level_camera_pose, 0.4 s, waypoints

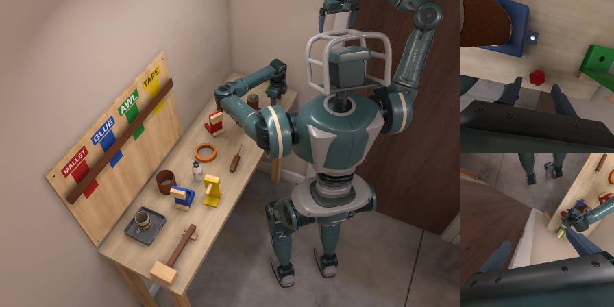R 360 917 1306, 0 100 0, -97 0 -23, 110. L 157 1353 1347, 1 100 -1, 45 0 89, 60. Base. Camera 1421, -4 79 61, 100 4 0
R590729576500600500403500477110 L539838587501600499545500589060 B500500500

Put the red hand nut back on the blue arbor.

L539850587501600500545500589060
